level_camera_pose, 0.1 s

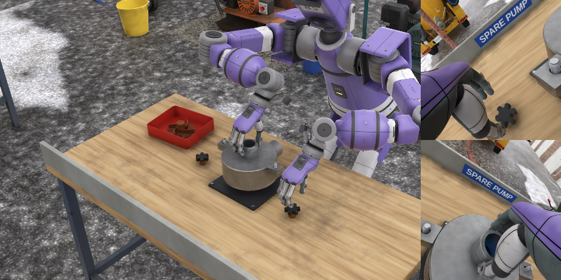R 42 1053 1537, 0 100 0, -81 0 -58, 53, tips 14 14 124, 22 81 125, 3 82 126, -13 74 122. L 160 1118 1364, -1 100 0, 79 0 61, 56, tips 15 -12 124, 21 -82 125, 4 -82 125, -13 -83 121. Base. Camera 1200, -4 55 83, 100 8 0
R510763634500600500419500442053t500500500i500500500m500500500r500500500 L540779591499600500579500561056t500500500i500500500m500500500r500500500 B500500500

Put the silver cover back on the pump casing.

R510761634500600500419500442059t500494500i500505500m501505500r500508500 Lt500501500
